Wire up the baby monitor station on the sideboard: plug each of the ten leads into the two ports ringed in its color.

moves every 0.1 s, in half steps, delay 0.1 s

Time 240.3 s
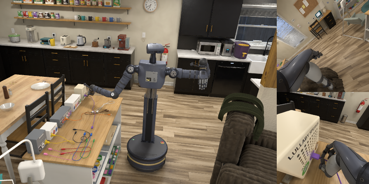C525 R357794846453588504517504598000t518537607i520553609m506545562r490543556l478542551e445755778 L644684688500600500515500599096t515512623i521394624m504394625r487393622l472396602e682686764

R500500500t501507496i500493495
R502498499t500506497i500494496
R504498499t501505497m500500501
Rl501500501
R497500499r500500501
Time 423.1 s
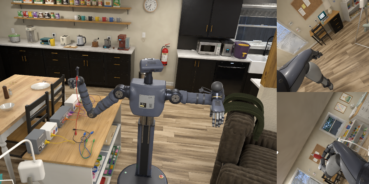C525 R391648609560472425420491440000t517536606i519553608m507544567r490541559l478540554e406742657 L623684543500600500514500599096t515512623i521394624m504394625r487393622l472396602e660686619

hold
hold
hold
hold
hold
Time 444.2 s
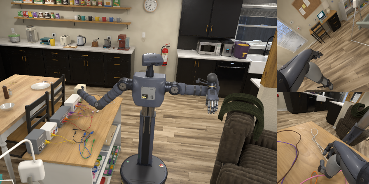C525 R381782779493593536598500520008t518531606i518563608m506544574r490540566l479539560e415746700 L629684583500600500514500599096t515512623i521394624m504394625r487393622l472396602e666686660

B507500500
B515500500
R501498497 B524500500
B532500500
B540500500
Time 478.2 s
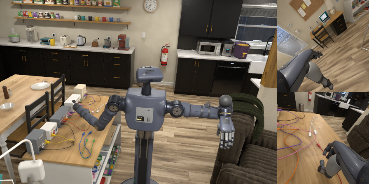C525 R378784711480594529582500558008t518531606i518564608m506544574r490540566l478539559e426756629 L616684491500600500514500599096t515512623i521394624m504394625r487393622l472396602e653686567

R555518547502538499500
R539524541502528499500
R524528532501516502500e509486532
R514528522500508500500e518490531
R509522513e515494523
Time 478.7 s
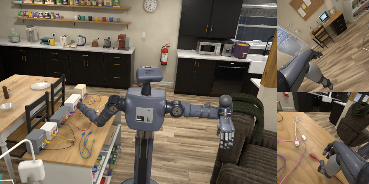C525 R390790722487593534594500534008t518531606i518564608m506544574r490540566l478539559e426751637 L616684491500600500514500599096t515512623i521394624m504394625r487393622l472396602e653686567

R503514508e510496515
Re509498511
R501502502
hold
hold
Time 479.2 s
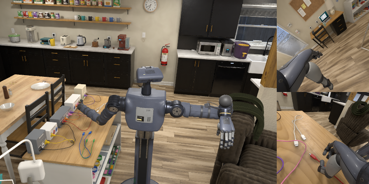C525 R390793724488593534594500533008t518531606i518564608m506544574r490540566l478539559e428750641 L616684491500600500514500599096t515512623i521394624m504394625r487393622l472396602e653686567

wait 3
R497506502
R496514505
R497524509e501488516
R496532512500502500500e502482525
R497532514
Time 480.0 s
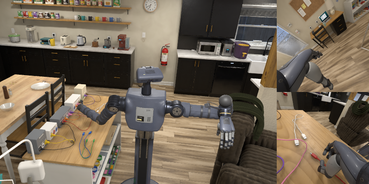C525 R390796725488593534594500533008t518531606i518564608m506544574r490540566l478539559e428749642 L616684491500600500514500599096t515512623i521394624m504394625r487393622l472396602e653686567

R496526512
R496520508
R498514504
R499510503
R499508503
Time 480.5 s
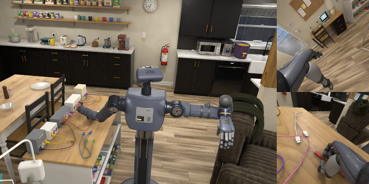C525 R389802728489593534595500533008t518531606i518564608m506544574r490540566l478539559e426745646 L616684491500600500514500599096t515512623i521394624m504394625r487393622l472396602e653686567

Re503496508
hold
hold
hold
R500500500t500504500i500496500
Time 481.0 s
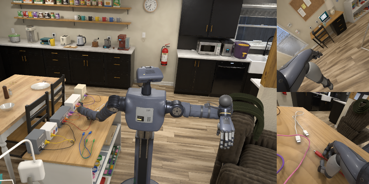C525 R389803728488593534595500533008t518531606i518564608m506544574r490540566l478539559e426745647 L616684491500600500514500599096t515512623i521394624m504394625r487393622l472396602e653686567

Rt500505500i500495500
Ri500495500
Ri501495500
Rt500501500i501495500
Rt500501500i501494500
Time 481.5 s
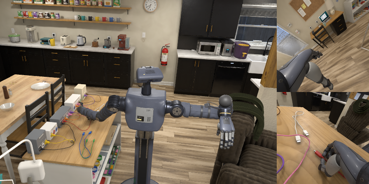C525 R389803728488593534595500533000t518535606i519558608m506544574r490540566l478539559e426745647 L616684491500600500514500599096t515512623i521394624m504394625r487393622l472396602e653686567

Rt500502500i500494499
Rt500503500i500499499
Rt500501499i500497498m500500499r500500499
Rt500504497i501495497m500500497r500500497l501500498
hold
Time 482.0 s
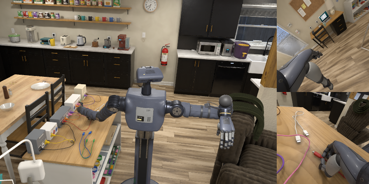C525 R389803728488593534595500533000t517536607i519554608m506544574r490540566l478539559e426745647 L616684491500600500514500599096t515512623i521394624m504394625r487393622l472396602e653686567

R500498500m500500497r500500497l501500497
R500494500t501503499i501497499m500500497r500500497
R500490500t500502499m500500497l500500498
R500488500m500500497r500501498l500501498
R500482500
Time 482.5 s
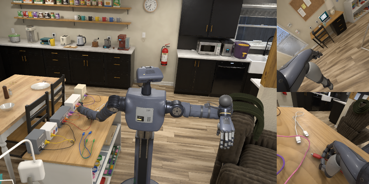C525 R389802728488593534594500533000t517536606i520553608m506544569r490540561l479539556e427745647 L616684491500600500514500599096t515512623i521394624m504394625r487393622l472396602e653686567

R500478500
R500474500
R500472500
R500474500
R500480500
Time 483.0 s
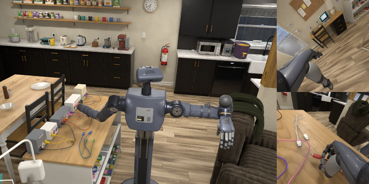C525 R389795728488593534595500533000t517536606i520552608m506544568r490541561l479540554e428745647 L616684491500600500514500599096t515512623i521394624m504394625r487393622l472396602e653686567

R500490500
R500496500
hold
hold
R500500500
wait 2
R498496497
R494490492
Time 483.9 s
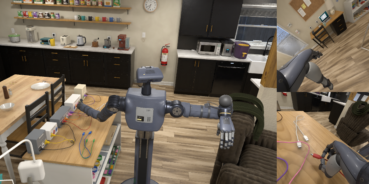C525 R389793728488593534595500533000t517536606i520552608m506544568r490541561l479540554e428746647 L616684491500600500514500599096t515512623i521394624m504394625r487393622l472396602e653686567

R491484482500496500500
R487480473500494500500
R481480460500490500500
R474482450500484500500
R468486440500476500500
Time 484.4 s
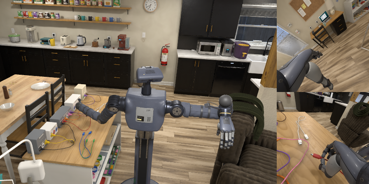C525 R385789721486593534592500538000t517536606i520552608m506544567r490541561l479540554e430749644 L616684491500600500514500599096t515512623i521394624m504394625r487393622l472396602e653686567

R463492433500472500500
R461498427500468500500
R459500424500466500500
R460502421500466500500
R458500422500468500500
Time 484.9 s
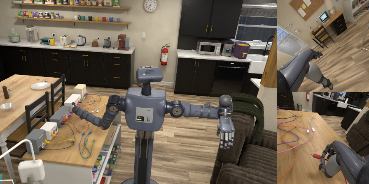C525 R375787702478593529578500562000t517536606i520552608m506544567r490541561l479540554e435757635 L616684491500600500514500599096t515512623i521394624m504394625r487393622l472396602e653686567

R458500422500470500500
R458500422500470500500
R458502422500468500500e512512478
R458502422498468501500e510510482
R459502424498468501500e507508481
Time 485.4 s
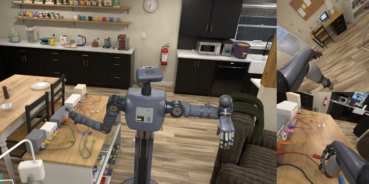C525 R364787680471593522557499582000t517536606i520552608m506544567r490541561l479540554e438762626 L616684491500600500514500599096t515512623i521394624m504394625r487393622l472396602e653686567

R459500424500468500500e504508481
R459500424500468500500e503506483
R459504427500468500500e500506486
R459508431498472501500e496504486
R460512440498478501500
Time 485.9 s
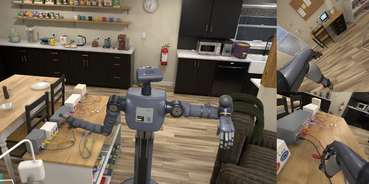C525 R353788660466593512531499595000t517536606i520552608m506544567r490541561l479540554e440764622 L616685491500600500514500599096t515512623i521394624m504394625r487393622l472396602e653686567

R460516454500484500500
R463522469500490500500
R466520484498494501500
R470516494
R477510498
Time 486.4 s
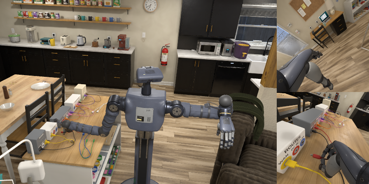C525 R343793650464593508521500598000t517536606i520552608m506544567r490541561l479540554e435763618 L616684491500600500514500599096t515512623i521394624m504394625r487393622l472396602e653686567

R488506501
R494502502500500500500
hold
hold
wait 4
R489502502501504497500
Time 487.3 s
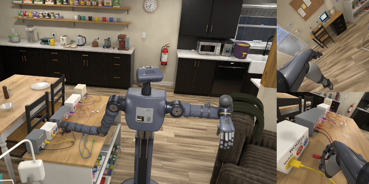C525 R340794650464593508521500598000t517536606i520552608m506544567r490541561l479540554e432762618 L616684491500600500514500599096t515512623i521394624m504394625r487393622l472396602e653686567

R476504504498510494500
R467502505498510494500
R466502506499508496500
R472500504
R481498503
